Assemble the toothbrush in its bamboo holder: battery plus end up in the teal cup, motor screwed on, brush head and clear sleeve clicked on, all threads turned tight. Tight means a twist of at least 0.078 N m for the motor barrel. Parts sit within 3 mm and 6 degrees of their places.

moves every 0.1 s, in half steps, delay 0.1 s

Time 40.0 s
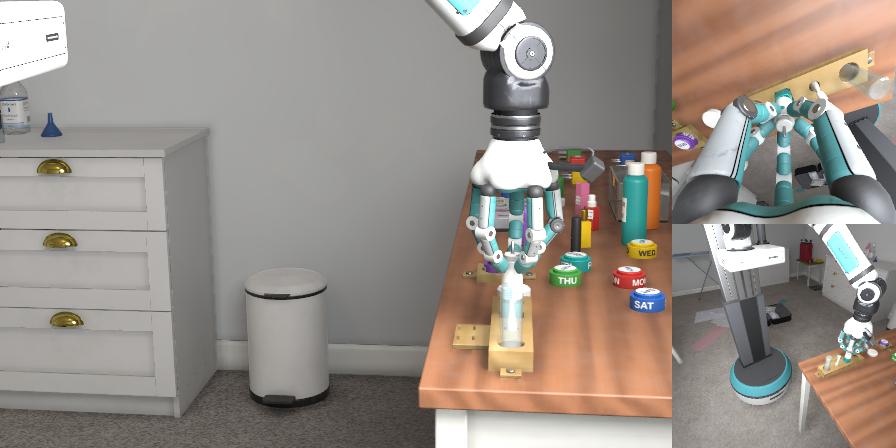C513 R551583573499600500400499500024t500480647i519494648m512516647r488516647l481494648e475458551

R498500498500572500500t500515491i477508485m486481486r513482486l523507485
R498498500500592500500t500520488i471510479m482476481r517477481l529509479
R498496498500600500500m483477481
R498496498500602500500
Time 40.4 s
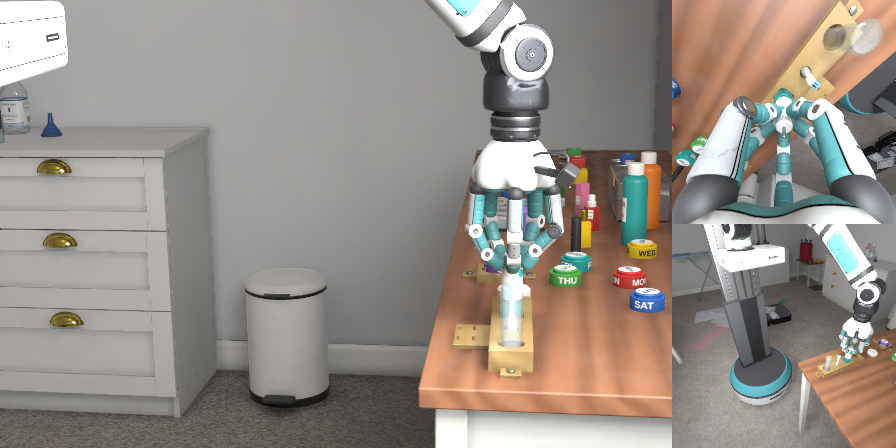C513 R551584573499600500420499560020t500482645i517494646m511514646r489514646l483495646e475458551

R498496498500604500500
R498496498500604500500
R498496500498602500500
R498498500498602500500
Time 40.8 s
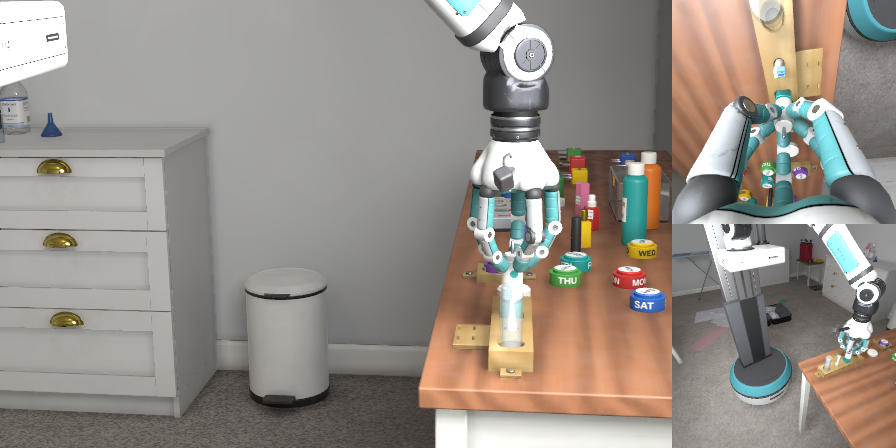C513 R552584573499600500486500599020t500482645i517494646m511514646r489514646l483495646e475457551

R496498497500604500500
R496498497500604500500
R498498498500602500500
R498498500500602500500
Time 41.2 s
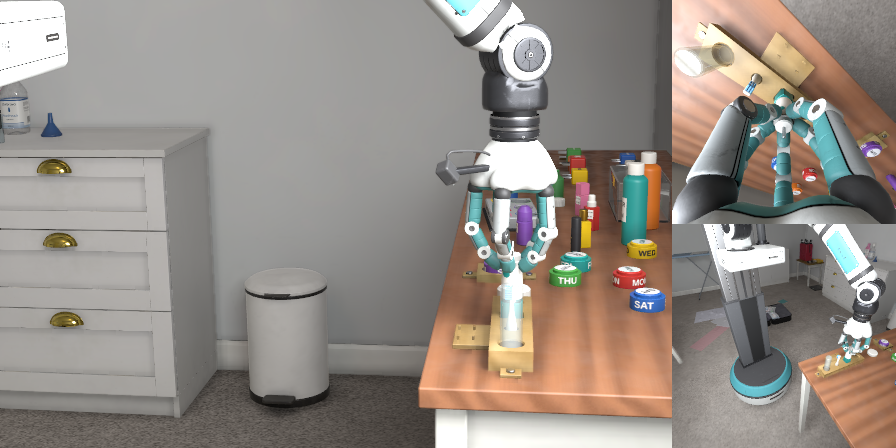C513 R552584573500600500560500580020t500482645i517494646m511514646r489514646l483495646e475457551

R496498497500604500500
R496498497500604500500
R498498500500602500500
R498498500500602500500
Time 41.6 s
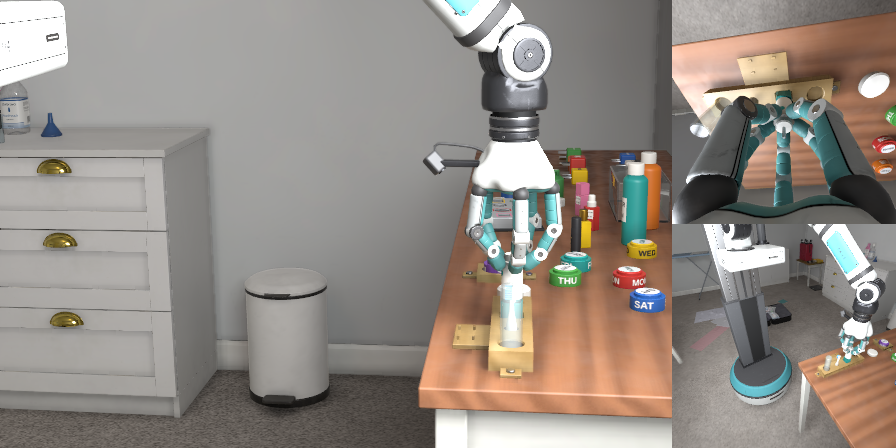C513 R552584573500600500599500514020t500482645i517494646m511514646r489514646l483495646e475457551

R498498498500602500500
R498498498500604500500
R496498497500604500500
R496498499500602500500
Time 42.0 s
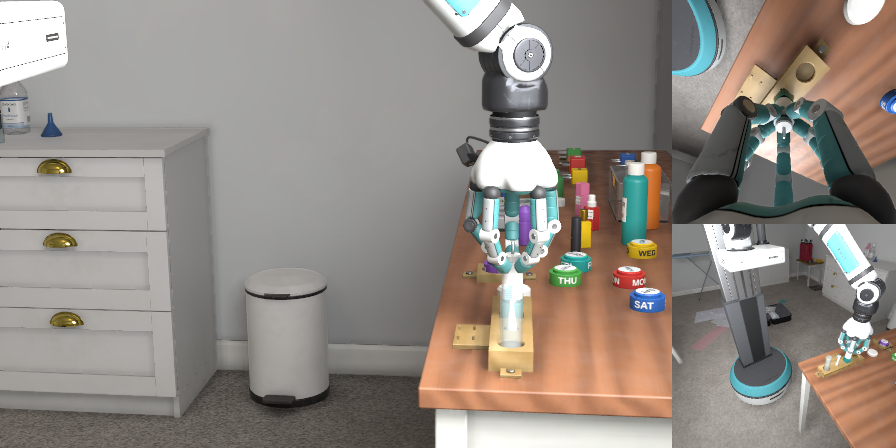C513 R552584573500600500585500448020t500482645i517494646m511514646r489514646l483495646e475457551

R498496500500602500500
R498496498500604500500
R498496498500604500500
R498496498500602500500
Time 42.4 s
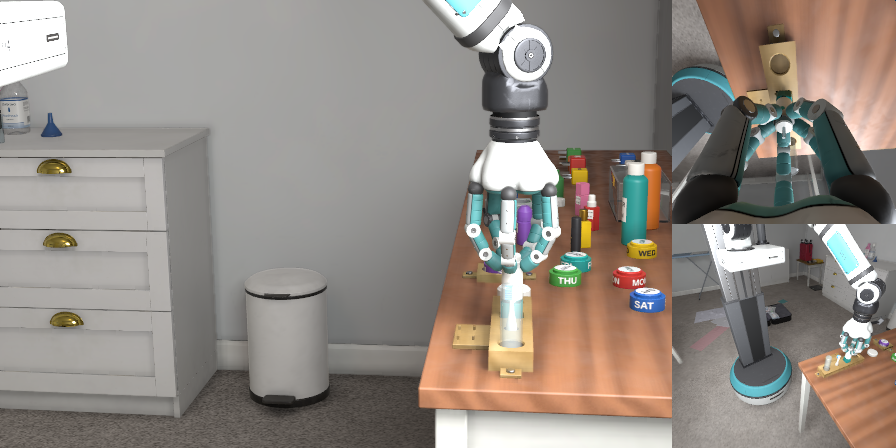C513 R551584573500600500523500403020t500482645i517494646m511514646r489514646l483495646e475458551

R498498500500602500500
R498498500500604500500
R498496498500604500500i472509480r517479482l529507480
R498496498500598500500
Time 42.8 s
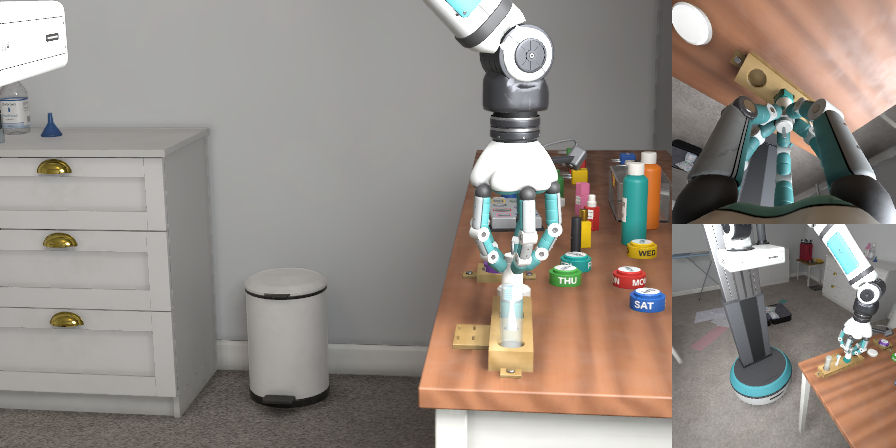C513 R552584573499600500439499420020t500482645i517494646m511514646r489514646l483494646e475458551

R498498500500580500500
R498498500500558500500
R496496497500532500500
hold
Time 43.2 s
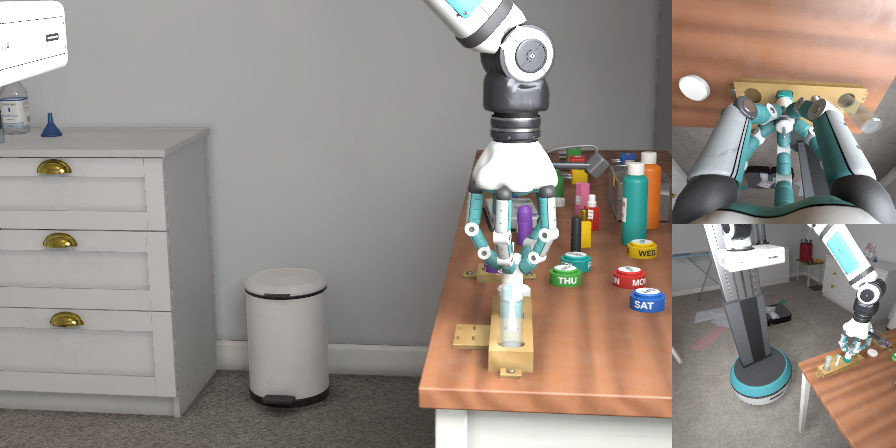C513 R551584573499600500411499455020t500482645i517494646m511514646r489514646l483494646e475458551

hold
Rt500514492i478507486m487483487r513484487l522507486
R498498500500498500500t500505498i492503496m495494497r505494497l508502496
R498498500500496500500t500499500i501500500m501500500r500501500l500499500
hold
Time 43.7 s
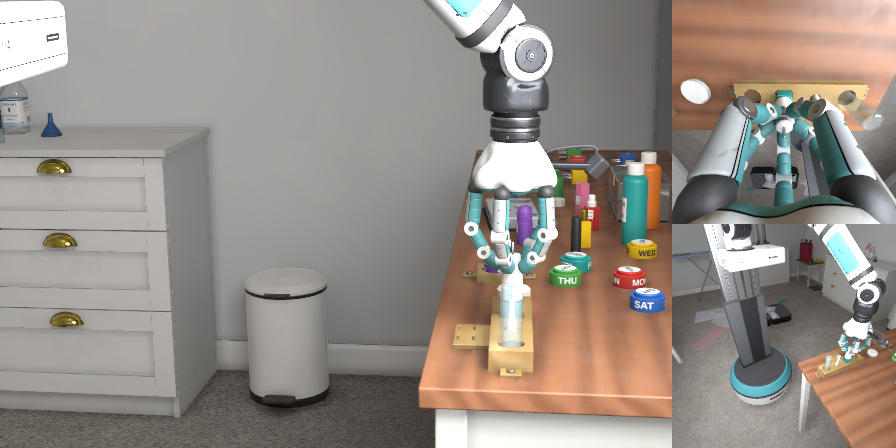C513 R551584573499600500411499455021t500481646i518494647m511515646r489515646l482494647e475458551

R498498498500498500500t500499499m500500499r500500499l500500499
R498498498500496500500i500500499m500500499r500500499l500500499
Rt500499499i500500499m500501499r499501499l499500499
R496498497500494498500
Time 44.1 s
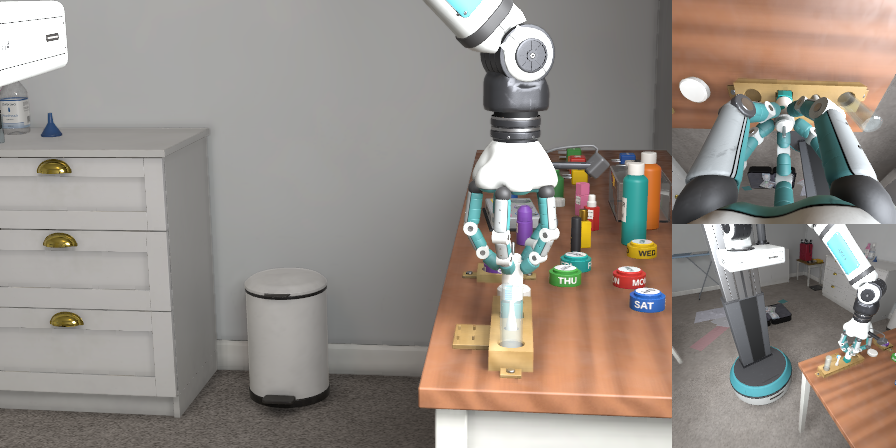C513 R552584573499600500412499453024t500479645i519493647m512516646r488516646l481493647e475458551

R496496497500476498500
R498496498500454500500
R498498500500430500500t500501500
R498498500502408500500
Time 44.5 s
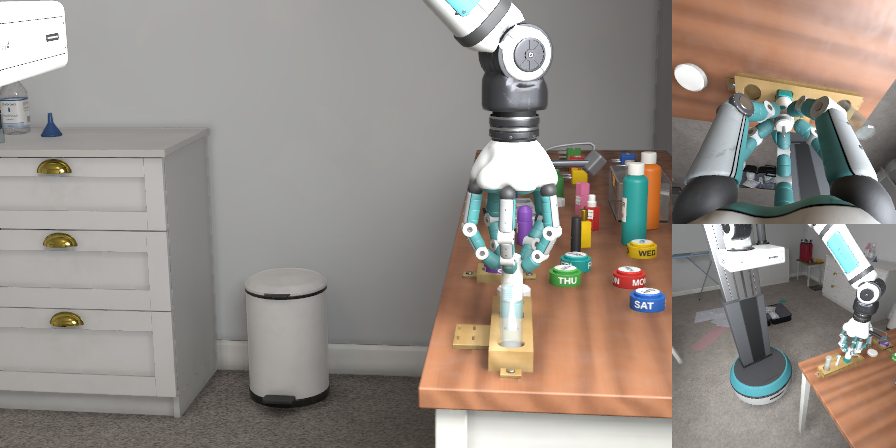C513 R551584573499600499422499437026t500479645i519493646m512517645r487517645l480493646e475458551

R498496498502400500500
R498498498500398500500
R498498498500398500500
R498498498500398500500
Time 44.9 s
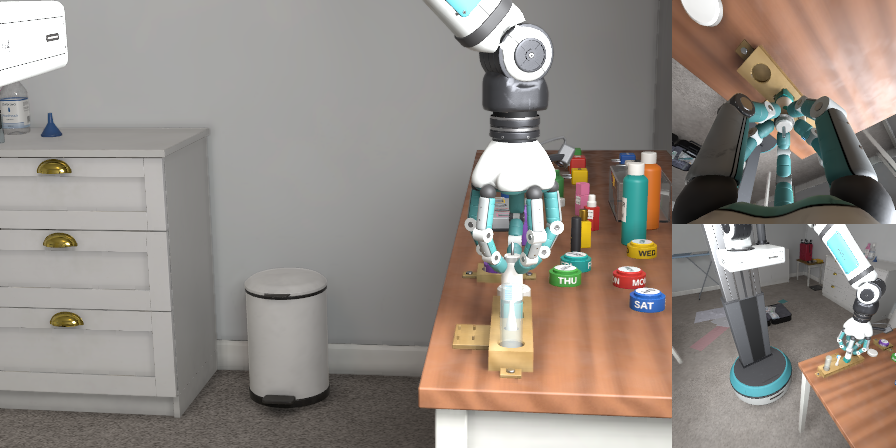C513 R551584573499600499494499400025t500480645i519494646m512517646r487517645l480493646e475458551

R498498498500398500500
R496498497500396500500
R496496497502396500500
R498496498502398500500
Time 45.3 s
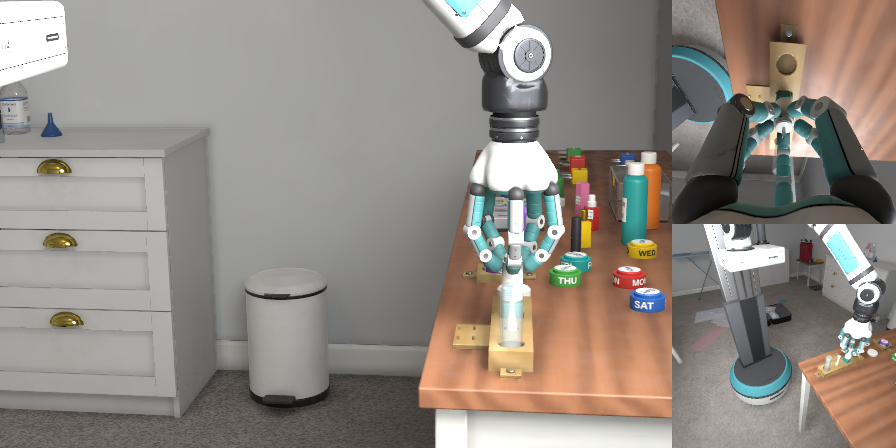C513 R551584573500600499566500425025t500480645i520494646m512517646r487517645l480493646e475457551

R498498498500398500500
R498498500500398500500
R498498500500398500500
R498498498500398500500
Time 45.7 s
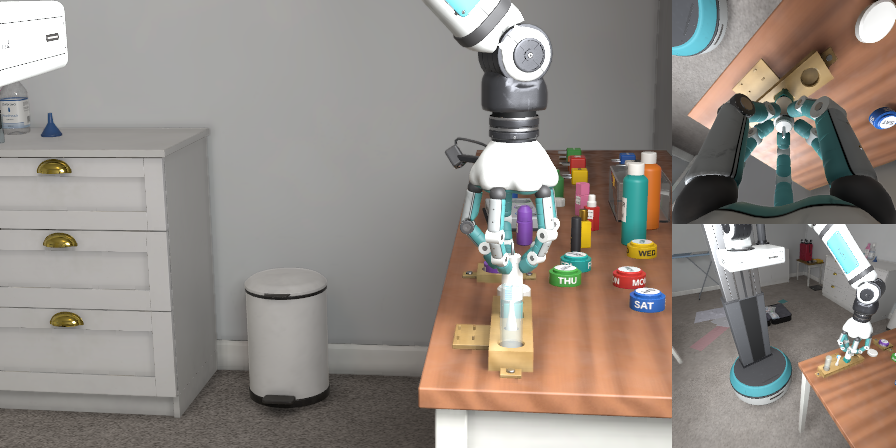C513 R551584573500600500600500493025t500480645i520494646m512517646r487517645l480493646e475457551

R496498497502398500500
R498498498502398500500
R498498498500398498500
R498498498500396498500
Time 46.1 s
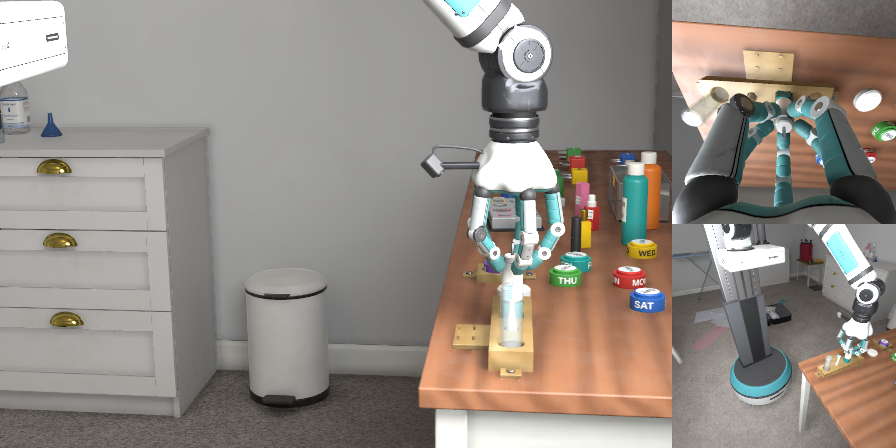C513 R552584573500600500576500565025t500480645i520494646m512517646r487517645l480493646e475457551

R498496500500396500500
R496498497500398500500
R498498498500398500500
R498496498500398500500
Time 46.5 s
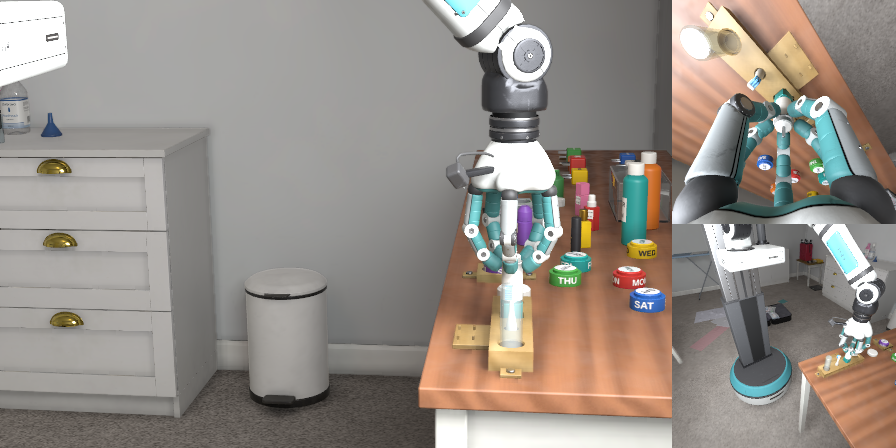C513 R551584573500600501508499600026t500479645i520494646m512517646r487517645l480493646e475458551

R498498500500398500500
R498498500500398500500
R498498498500398500500
R498496498502398500500
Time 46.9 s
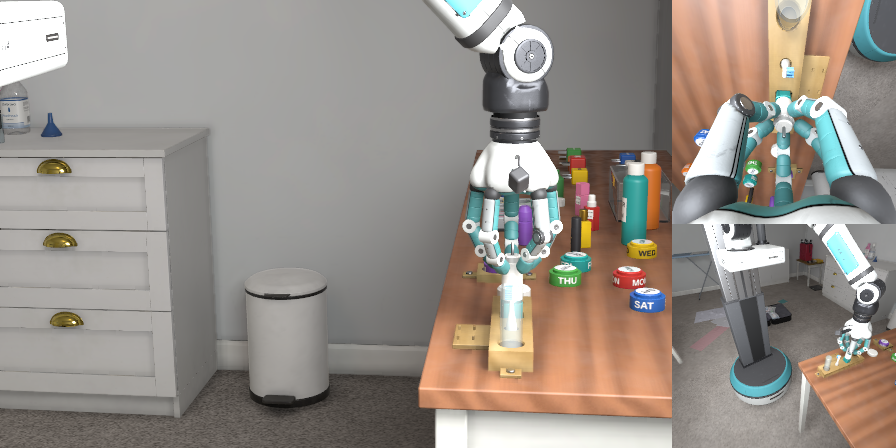C513 R552584573499600500435499576026t500479645i520494646m512517646r487517645l480493646e475458551

R496496497502396500500
R496498497500400498500
R498498500500420498500
R498496500500442500500
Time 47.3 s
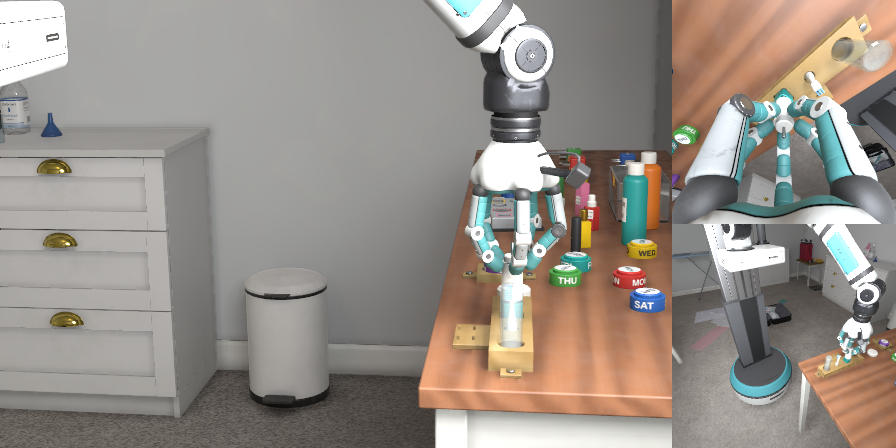C513 R551584573499600500401499511026t500479645i520494646m512517646r487517645l480493646e475458551

R498496498500468500500
R498498498
hold
hold
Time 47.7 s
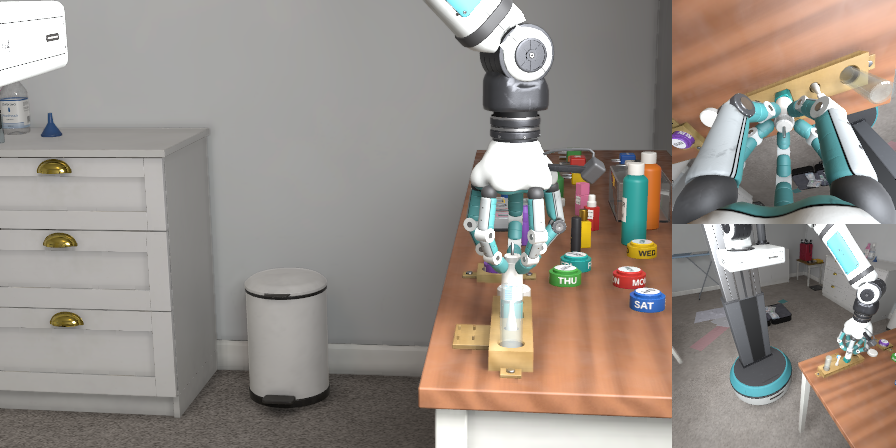C513 R552584573499600500400499491026t500479645i520494646m512517646r487517645l480493646e475458551

R496498499500502500500t500498501m500500501r500501501
Rt500502501i496501500m498498501r502499501l503502500
R498498498500502500500t500502502
R498496498500508500500t500503501i501500500m497496500r502497500l504501500
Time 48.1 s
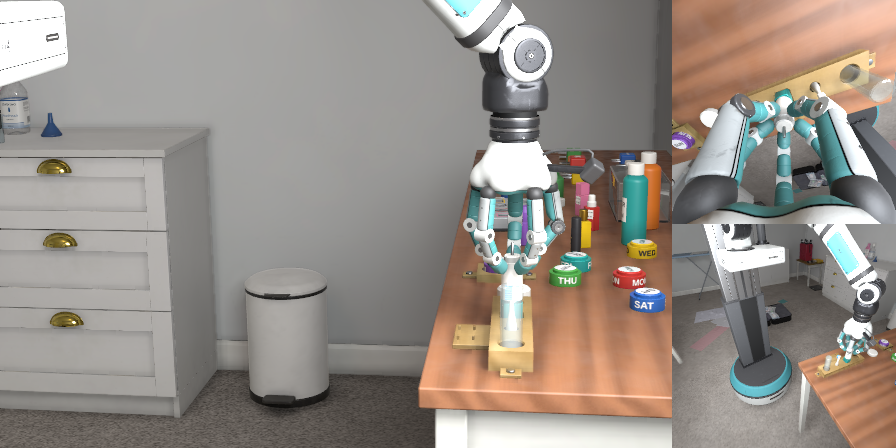C513 R551584573499600500400499492024t500480646i519494647m512516647r488517646l481494647e475458551

R496498497500524500500t500498500m500499500r502496500l499499500
R498498498500544500500t500507496i489504494m494490494r506492495l511503494
R498498498500572500500t500515492i478507488m487483487r511484489l520507488
R498498498500594498500t500517491i477508487m486482486r512484487l522508486
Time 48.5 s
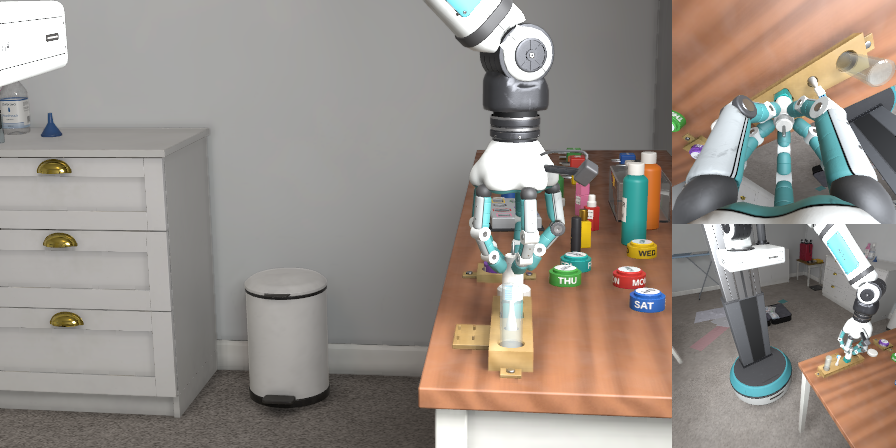C513 R551584573499600500404499526020t500481646i518494646m511514646r490514646l482494646e475458551

R498498500500600498500t500517490i476508485m485481485r513482486l524507485
R498498500500602500500t500519488i474508482m484478482r514480483l526507482
R498498498500604500500i473508481m483477481r515478482l527508481
R498496498500604500500
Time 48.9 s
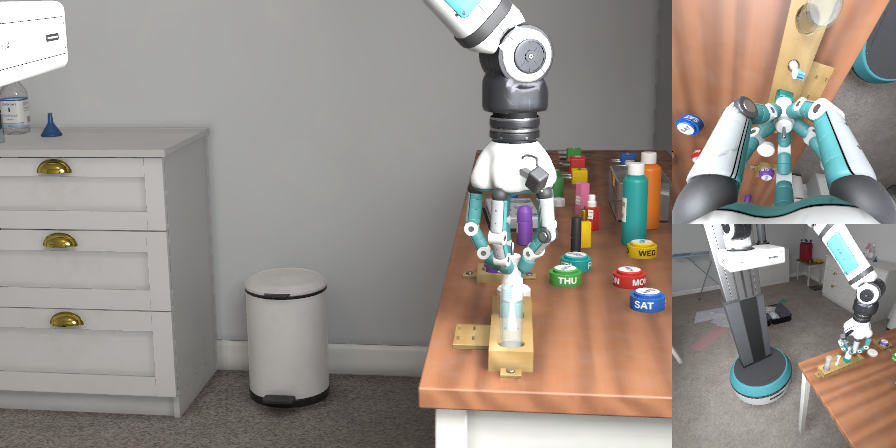C513 R551584573500600500450500587019t500482645i517495646m511514646r490514645l483495646e475458551

R498496498500602500500m483478481
R498496498500602500500
R496496497500602500500
R496498497500602498500
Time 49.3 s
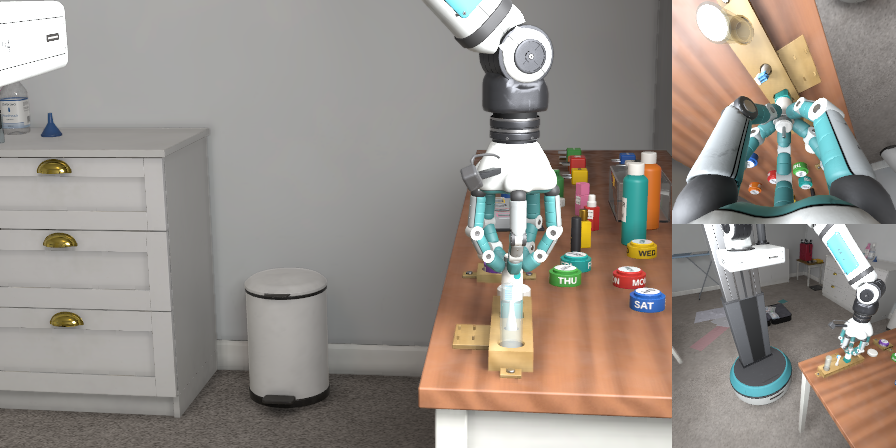C513 R551584573500600500525500597019t500482645i517494646m510514646r490514645l483495646e475458551

R498498498500604498500
R498496500500604500500
R498496500500602500500
R498498498500602500500
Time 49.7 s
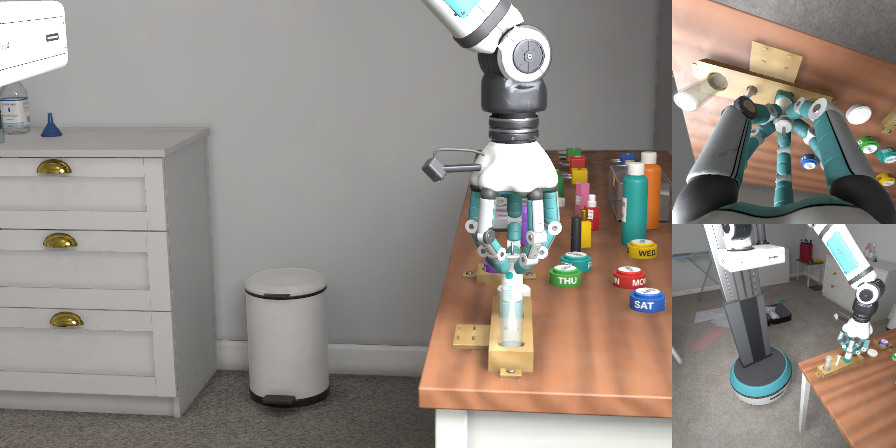C513 R551584573500600500581500559019t500482645i517494646m510514646r490514645l483495646e475457551

R496498497500604500500
R496498497500604500500
R498498500500602500500
R498498498500602500500
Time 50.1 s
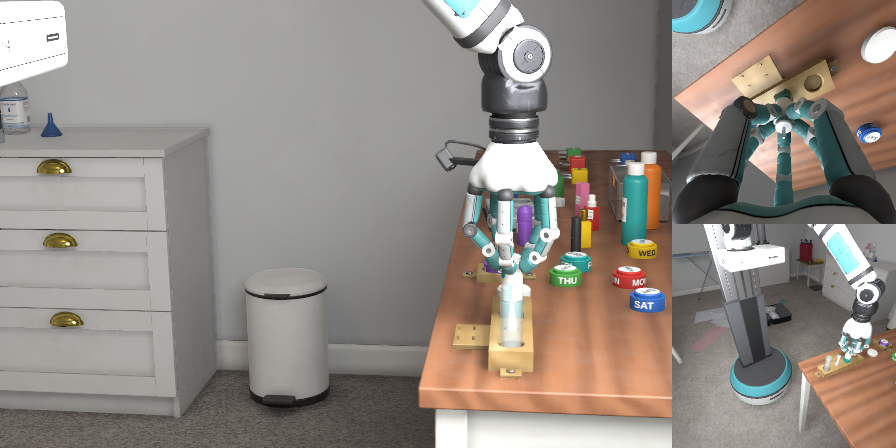C513 R551584573500600500597500475019t500482645i517494646m510514646r490514645l483495646e475458551

R498498498500602500500
R498498498500604500500l527507482
R496498499500604500500
R496498499500602500500
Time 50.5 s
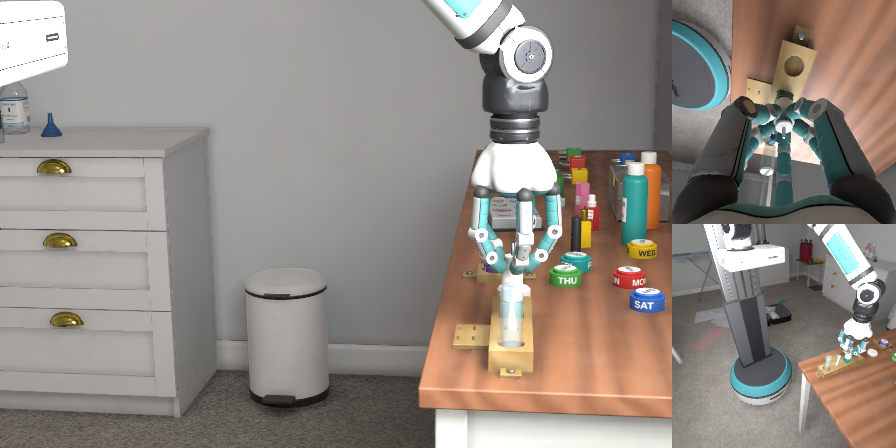C513 R551585573499600500550500414019t500482645i517494646m510514646r490514645l483495646e475458551

R498496498500602500500
R498496498500604500500
R498498500498604500500
R496498499498602500500i473507482m482479482
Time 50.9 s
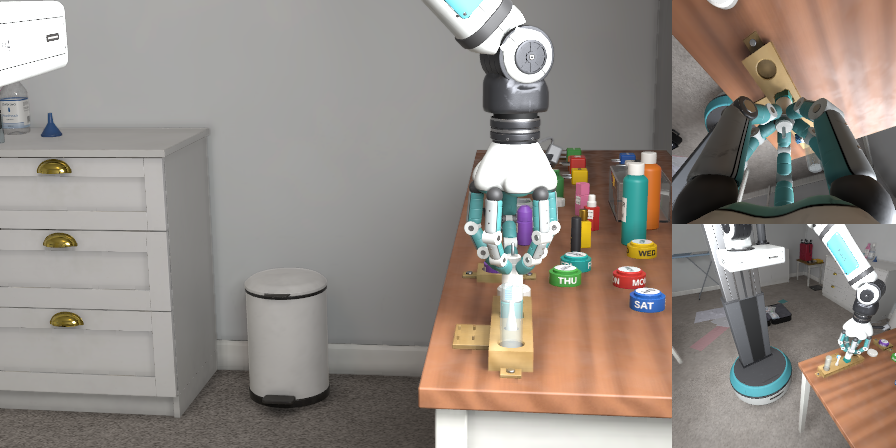C513 R552585573499600499474499403019t500482645i517494645m510514646r490514645l483495646e475458551

R496498497500602500500
R498498498500600500500
R498498498500582500500
R498496500500558500500
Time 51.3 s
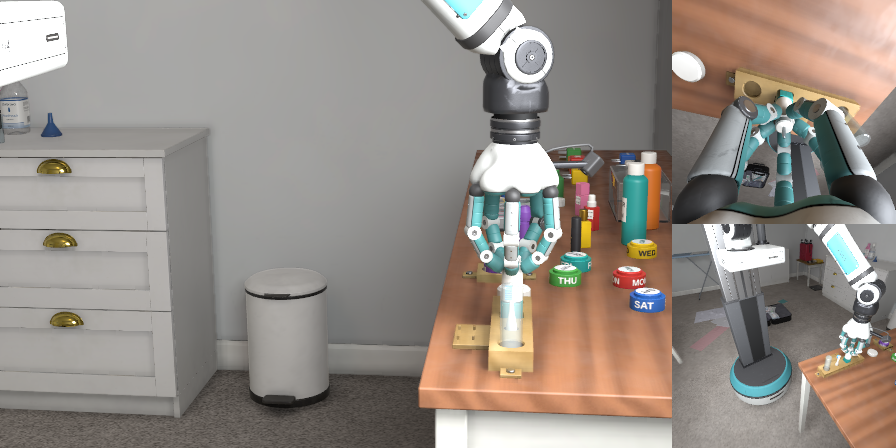C513 R551585573499600500417499444019t500482645i517494646m510514646r490514645l483495646e475458551

R498496500500530500500
Rt500517490i475506484m484481484r513481485l524506484
Rt500513493i480504489m487485489r510485489l519504489
hold
Rt500510495i485503492m490489492r508488492l515503492
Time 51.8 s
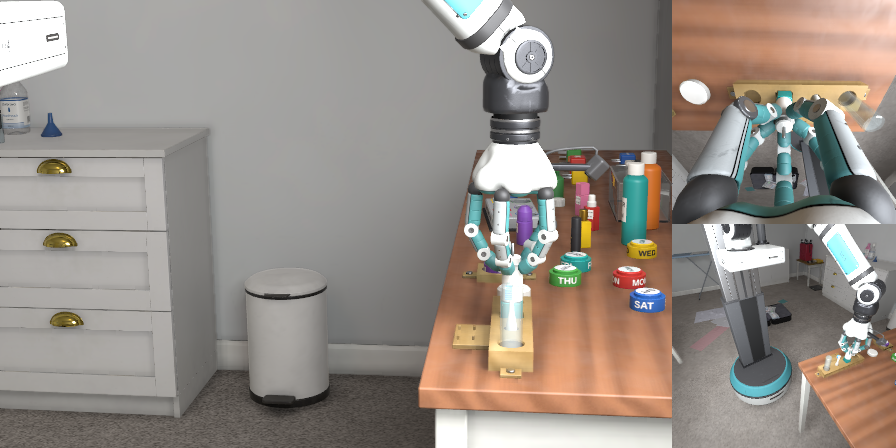C513 R551585573499600500411499455020t500482646i517494646m510515646r490514646l483494646e475458551

Rt500504498i494501497m496496497r503496497l505501497
R498498498500498500500t500500499i500500499m500500499r500500499l500500499
Ri500500499m500500499r500501500l500500499
R496498497500498500500t500499500i501500500m500500499l500500499
R496498497500496500500m500501500r500501500l499500500
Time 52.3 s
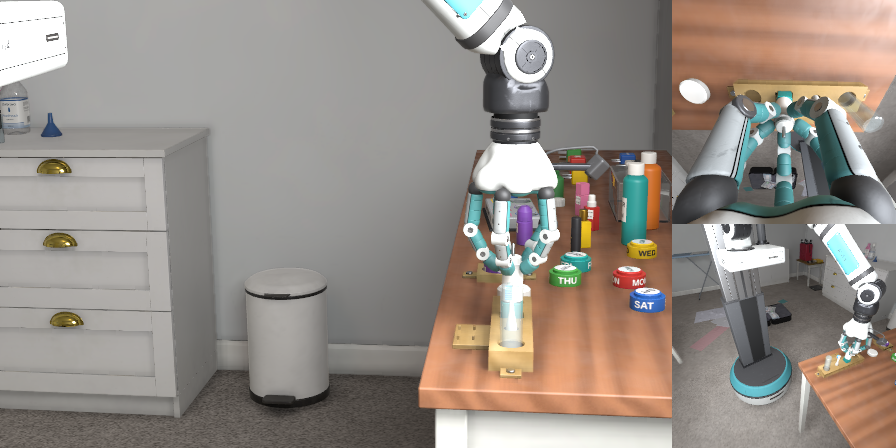C513 R551585573499600499411499454024t500480646i519494646m511516646r489516646l481494646e475458551

Rt500499500i501500500m500501500
R498496498502498500500
R498498498502494500500
R498498498500476498500
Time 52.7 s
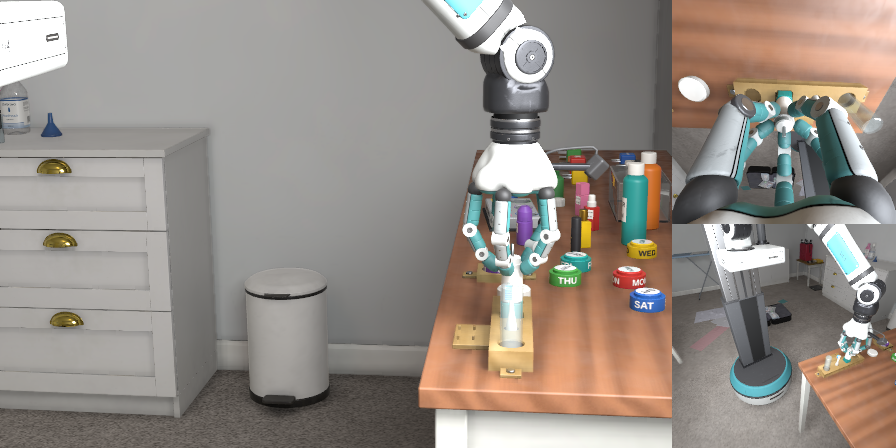C513 R551585573499600500412499452025t500479646i520494646m512517646r488517646l480494646e475458551

R496498499500454498500
R498496500500430500500
R498496498500410500500t500501500
R498498498500400500500
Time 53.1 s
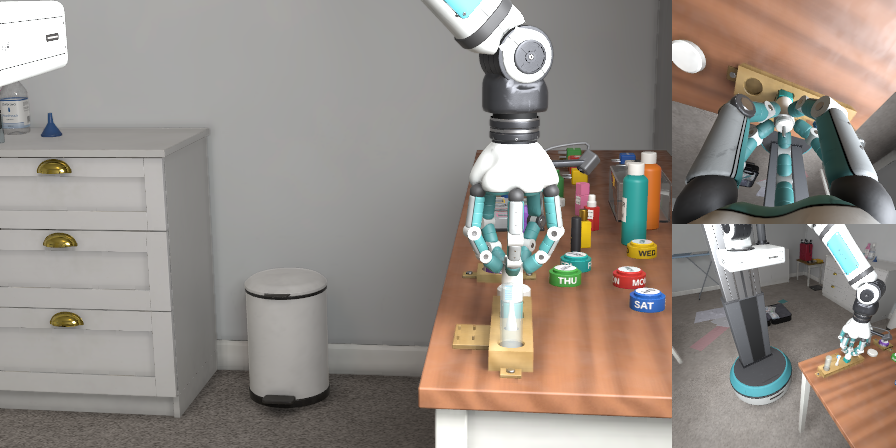C513 R551585573499600500448499415025t500479646i520494646m512517646r488517646l480494646e475458551

R498498498500398500500
R498498500500398500500
R498498500500398500500
R496498497502398500500
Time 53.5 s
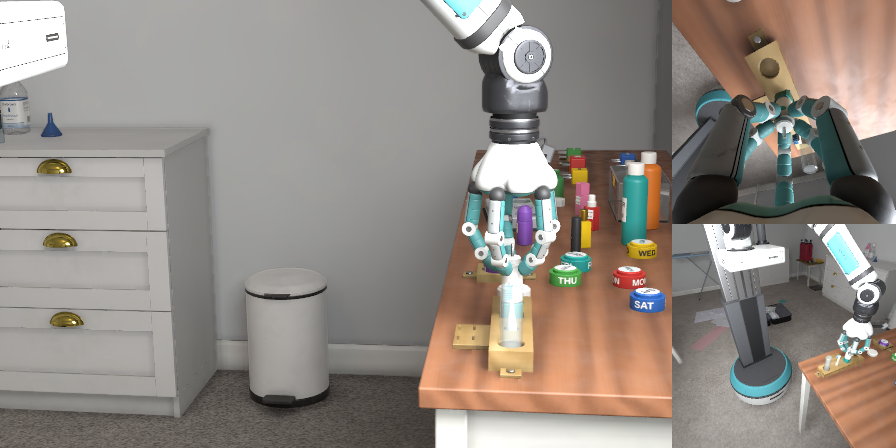C513 R551585573500600499522499403025t500480646i520494646m512517646r488517646l480494646e475458552

R496496497502398500500m500499500
R498496498500398500500
R498498498500398500500
R498498498500398500500
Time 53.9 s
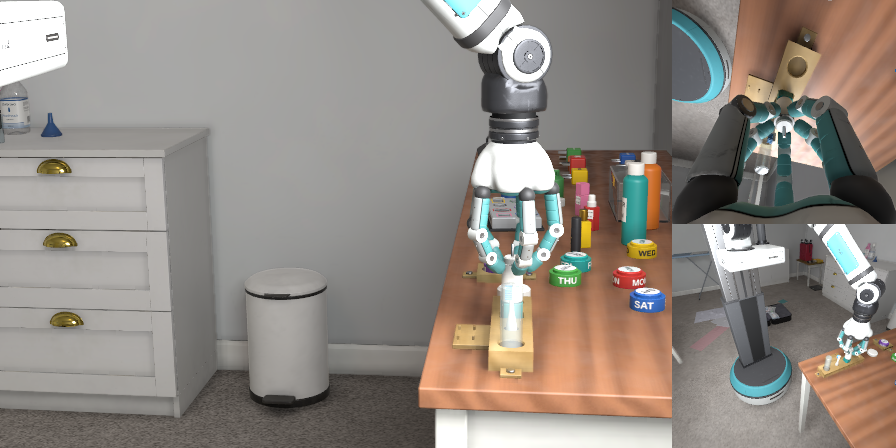C513 R551585573500600499579500438025t500480646i520494646m512517646r488517646l480494646e475458551

R498498498500398500500
R498498500502398500500
R498498500502398500500
R498498498500400500500
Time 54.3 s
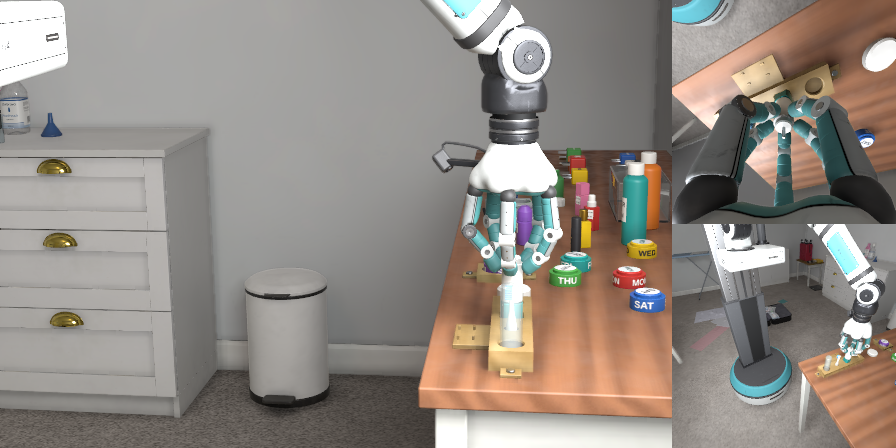C513 R551585573500600500598500521025t500480646i520494646m512517646r488517646l480494646e475458551

R498496498500400498500r500499500
R498496498500398500500
R496498497500398500500
R496500499500398500500
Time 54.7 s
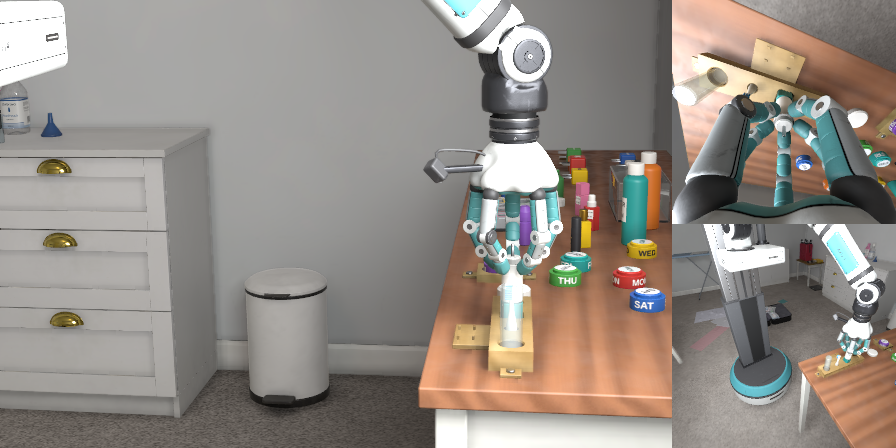C513 R551585573500600500555500583025t500480646i520494646m512517646r488517646l480494646e475458551

R498498498500398500500
R498496498500398500500
R498496498502398500500
R498498500502398500500
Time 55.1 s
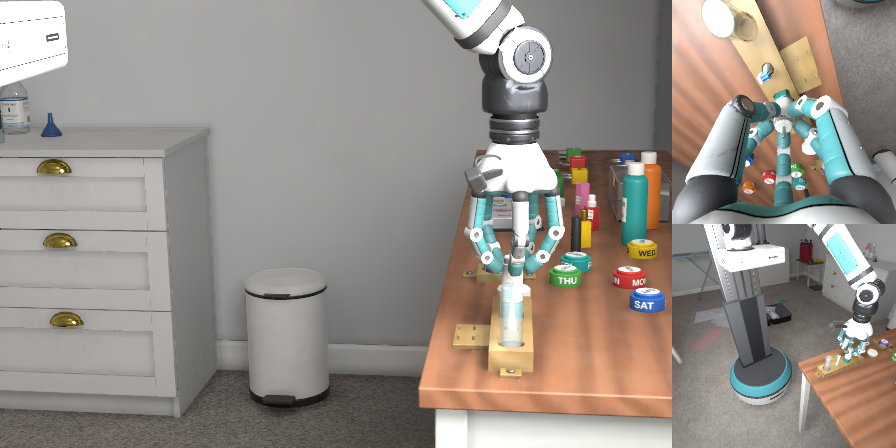C513 R551585573499600500481499598025t500479646i520494646m512517646r488516646l480494646e475458551

R498498498500398500500
R498498498500398498500
R496498499500398498500
R496496497500398500500
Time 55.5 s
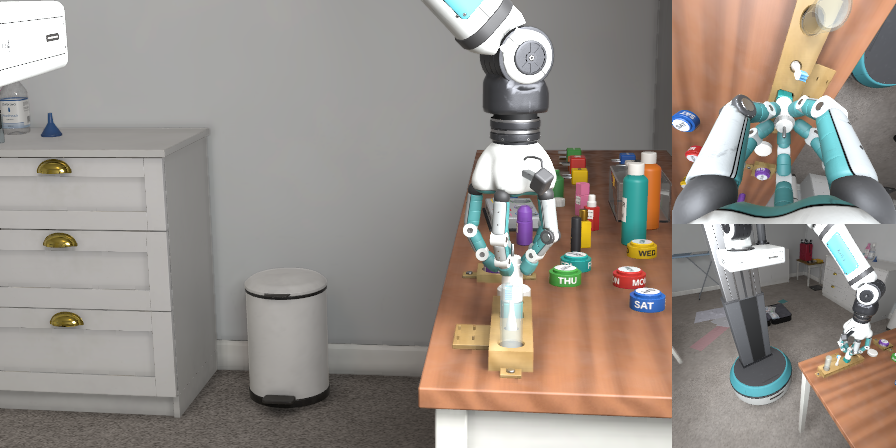C513 R551585573499600500423499564025t500479646i520494646m512517646r488516646l480494646e475458551

R498496498500402500500
R498498498500420500500
R498498500500442500500
R498498500500470500500
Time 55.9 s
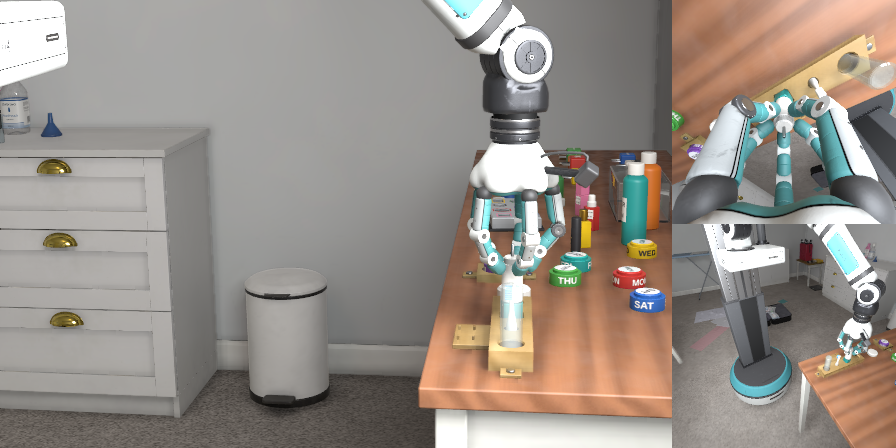C513 R551585573499600500400499504025t500479646i520494646m512517646r488516646l480494646e475458551

R496498497502490500500
hold
hold
R498496498500502500500t500499501i500500501r500500501l500500501
